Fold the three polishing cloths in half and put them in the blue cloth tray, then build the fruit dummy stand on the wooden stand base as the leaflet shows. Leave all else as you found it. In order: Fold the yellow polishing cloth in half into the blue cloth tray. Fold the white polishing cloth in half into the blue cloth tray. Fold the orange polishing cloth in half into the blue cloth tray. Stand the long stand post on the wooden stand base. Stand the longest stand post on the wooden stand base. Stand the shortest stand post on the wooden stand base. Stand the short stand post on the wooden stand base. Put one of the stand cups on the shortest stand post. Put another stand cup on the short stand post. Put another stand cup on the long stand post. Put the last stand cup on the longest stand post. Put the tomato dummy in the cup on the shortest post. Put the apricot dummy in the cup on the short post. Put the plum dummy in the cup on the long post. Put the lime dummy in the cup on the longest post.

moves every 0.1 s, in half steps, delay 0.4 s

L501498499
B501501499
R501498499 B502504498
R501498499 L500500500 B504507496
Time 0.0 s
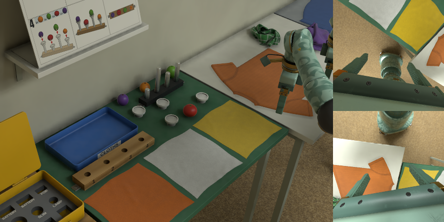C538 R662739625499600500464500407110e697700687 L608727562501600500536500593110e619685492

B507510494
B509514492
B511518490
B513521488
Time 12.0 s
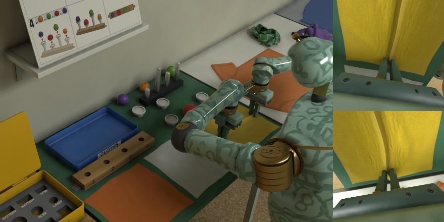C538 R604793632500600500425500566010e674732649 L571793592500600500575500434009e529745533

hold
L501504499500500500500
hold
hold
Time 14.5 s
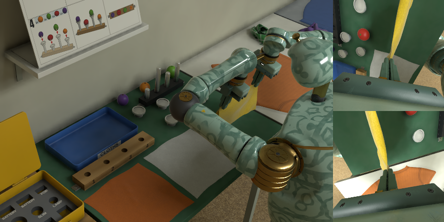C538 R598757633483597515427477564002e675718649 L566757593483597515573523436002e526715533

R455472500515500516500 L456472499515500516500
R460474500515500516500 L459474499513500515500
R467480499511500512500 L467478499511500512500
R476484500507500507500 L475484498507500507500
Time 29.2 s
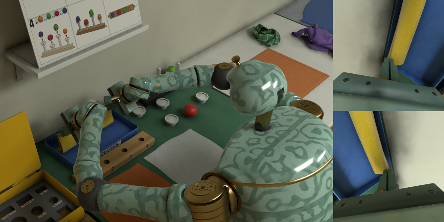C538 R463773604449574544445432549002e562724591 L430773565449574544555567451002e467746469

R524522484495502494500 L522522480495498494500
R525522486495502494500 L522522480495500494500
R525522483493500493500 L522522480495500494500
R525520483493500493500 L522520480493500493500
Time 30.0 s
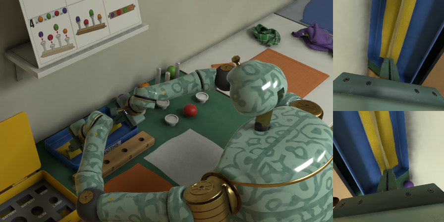C538 R471784597455580539440440553002e565727594 L438784558455580540560560447002e467750464

R512506495497500497500 L509506492497500497500
hold
hold
R503498503
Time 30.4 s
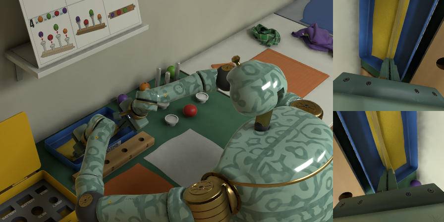C538 R475787593459584536437445555002e566727595 L442787554459584536563555445002e467751462

hold
hold
R506498500499502499500 L501498499499500499500
R509496498497502497500 L504496496497500497500
R510496496496500493500 L506494495495498494500
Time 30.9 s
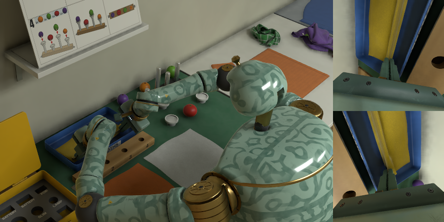C538 R476788592459585535436447556002e566728595 L443788553460585535563553444002e467752462

R512494495495500491500 L507494493492498494500
R510494494493500493500 L509494492492500494500
R510494494493502493500 L509494492493500493500
R510494496495502494500 L507494493
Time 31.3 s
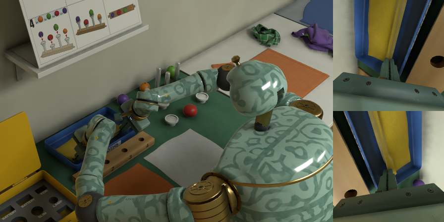C538 R477788592461586534436448557002e566727595 L444788553462586534564552443002e466751462

R507496496496500496500 L504496496497500497500
hold
L501498499499500499500
R504498502
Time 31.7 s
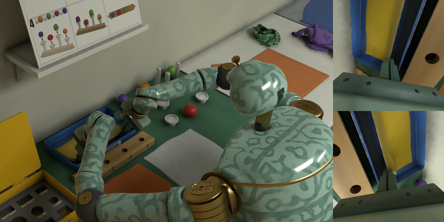C538 R478787590465589530433454559002e566726595 L445787551466589530567545441002e466750463

hold
hold
R501496501500500500514 L499496499500500500514
L499494499
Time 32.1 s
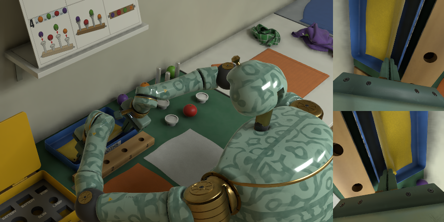C538 R479787590467590529432456559002e566726595 L446787551467590529567544441002e466749463

R501496501
R501496499500500500504 L503496500500500500504
R503486497 L504486499
R506470495499502499505 L507470496499500499505
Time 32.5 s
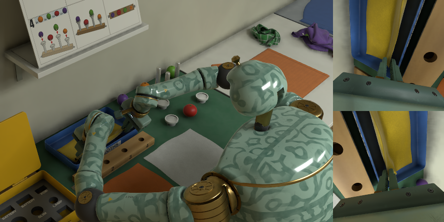C538 R479786590466590529433456559016e566726595 L445786551467590530567544441016e466749463

R511444488497500497500 L512444489497500497500
R515430484496500496500 L516430485496500496500
R513450488 L512450489
L506480495
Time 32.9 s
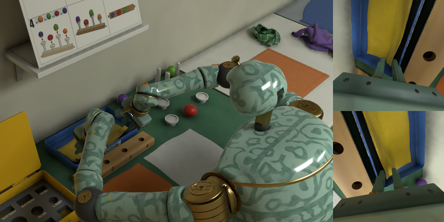C538 R479784590467590529433456559025e566725595 L446785551467590529567544441025e466749463

hold
R500498500 L500500500499500499500
hold
hold
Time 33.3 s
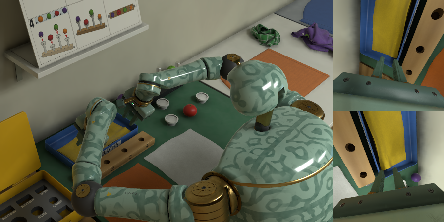C538 R482774588469591527432459560025e567717596 L448774549469591528568541440025e464742463

R523492496497500497500 L523490496499500499500
R547484493495500494506 L547482493496500496506
R566476490493500493500 L566476493493500493500
R574476487491502490504 L576476492491500490503
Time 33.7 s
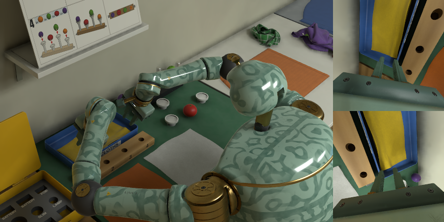C538 R482774588469591527432459560025e567717596 L448774549470591527568540439025e464742463

R582478486489502488500 L581476489491500490500
R587482487489502488500 L587480490491500490500
R593488487489500488500 L593488490489502488500
R594496489489500488500 L594496491489502488500
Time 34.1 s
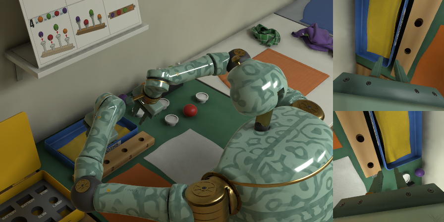C538 R492770586473593524430464562035e573714600 L459771547473593524570536438034e463740464

R593504490489502488500 L593504493489502488500
R594510491491502487503 L592508496489502488503
R594512491491502487500 L594510494489502488500
R594512491489502488500 L594512494491500490500
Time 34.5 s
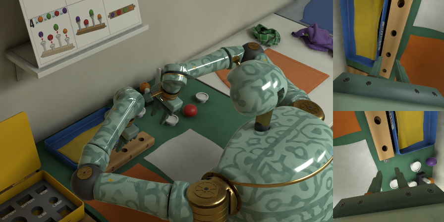C538 R510767584480597517428474564035e585711606 L477768545481597517572526435034e463733468

R596512490489502488500 L594512494491502490500
R596514490489502488500 L592512496491502490500
R591516491491502490500 L588516494492502488500e523506541
R584520492491502490500 L583520494492502488503e523514538
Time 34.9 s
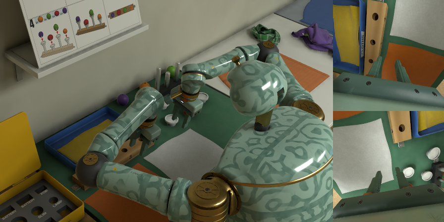C538 R529769582488599511427484567038e598711610 L496770544488599510573515433037e466728475

R571526493492500488503 L570526494491500490500e524518533
R557532495495500491500 L555530496493500493500
R537534497496500496500 L534534496
R521532497 L519532497
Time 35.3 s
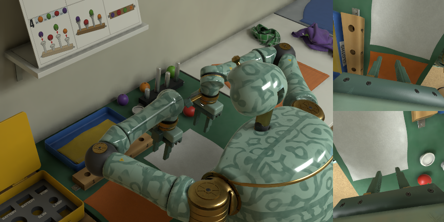C538 R549773581495600504427494568038e613714613 L515773543496600504573506432037e470727484

R509520498 L507520499
hold
hold
hold
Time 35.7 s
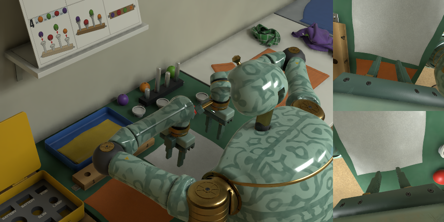C538 R559780580499600500427500569041e623717613 L525780542500600500573500431040e474731490

R500504500 L500506500
R501512499 L500512500
R501520499 L499520499
R500524497 L499526499
R500528497 L499528499
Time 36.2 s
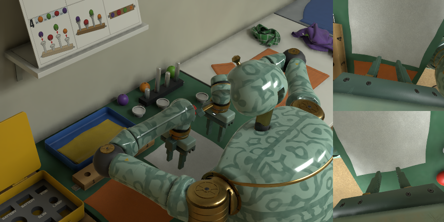C538 R559781580500600500427500569041e624718613 L525781542500600500573500431040e475733490

R501528499 L499528499
R501528499 L500528497
R501526499 L500528497e504530496
R501520499 L500522500
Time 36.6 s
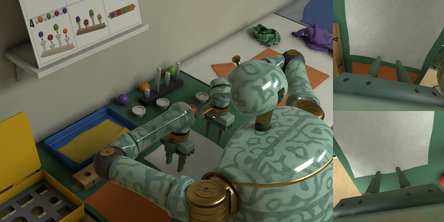C538 R559785580500600500427500569041e623720613 L525786542500600500573500431040e475736490

R500512500 L500514500
hold
R500502500500500500497
hold
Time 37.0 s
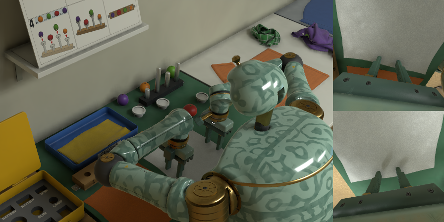C538 R560792580500600500427500569041e623723613 L525792542500600500573500431040e476742489

hold
hold
hold
R501502499500500500496 L501504499500500500493
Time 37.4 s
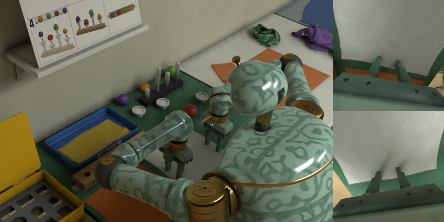C538 R559793580500600500427500569041e622724613 L525793542500600500573500431040e476743488

hold
hold
hold
R501502499499500499494 L500504500500500500495
hold
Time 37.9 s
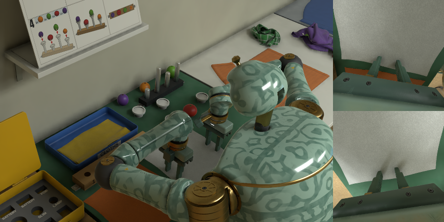C538 R559793580499600500427499569035e622724613 L525793542500600500573500432034e476743488

hold
hold
R501502499500500500495 L500504500500500500494
hold
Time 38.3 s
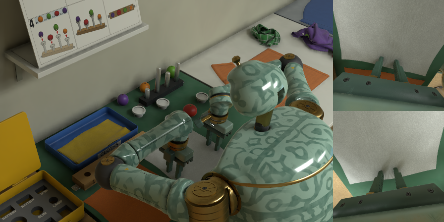C538 R559793580500600500427500569029e622724613 L525793542500600500573500432029e476743488

hold
hold
R501502501500500500495 L500504500500500500495
hold
hold
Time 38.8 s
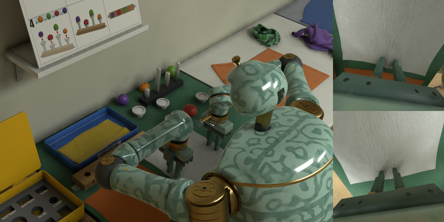C538 R559793580500600500427499569024e622724613 L525793542500600500573499432024e476743488

hold
R501502499499500499494 L500504500500502500494
hold
R501504499500500500500 L501504499500500500500
hold
